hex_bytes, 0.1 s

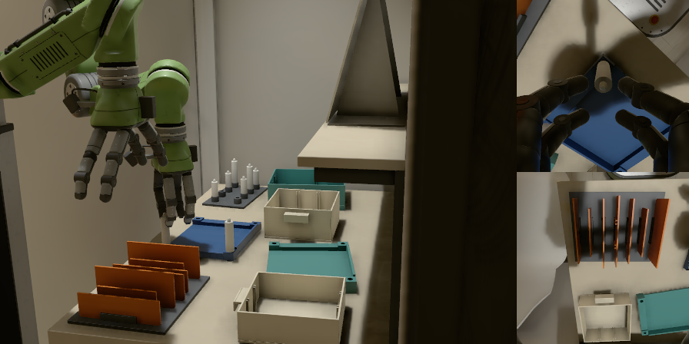R -204 242 883, 0 100 0, 23 0 97, 126, tips 18 -101 127, 18 102 129, -18 102 129, -18 -102 129. L -169 371 1121, 0 100 -1, -40 1 92, 27, tips 18 21 146, 18 -21 147, -18 -21 146, -18 21 147. Base. Camera 447, -1 25 97, 100 2 0

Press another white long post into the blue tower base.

8008008008008008000008008008008008008008008008008008008007F880D793800800800CB3800800800800800800800800800800800800800800800
